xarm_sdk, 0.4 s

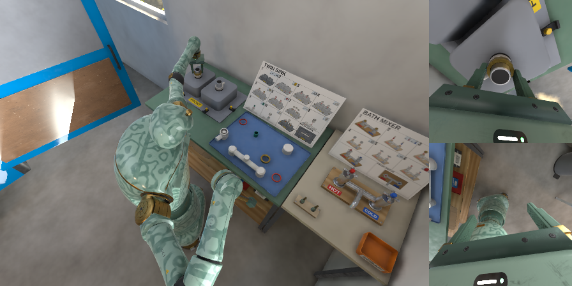R 366 -190 292, 0 0 -100, 0 -100 0, 110. L 103 808 144, 1 -1 -100, -99 -11 -1, 57. Base. Camera 367 -426 1067, -8 56 -83, 100 10 -3
right.set_servo_cartesian([365.6, -189.5, 292.1, -180.0, 0.1, 0.0])
right.set_gripper_position(850)
left.set_servo_cartesian([102.7, 808.4, 143.8, -179.6, -0.4, -83.7])
left.set_gripper_position(438)
base.move(0.0, 0.0, 0.0)

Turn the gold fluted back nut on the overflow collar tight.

right.set_servo_cartesian([365.7, -189.3, 291.7, -180.0, 0.0, 0.0])
left.set_servo_cartesian([103.4, 810.3, 145.4, -179.7, 0.4, -130.4])
left.set_gripper_position(400)
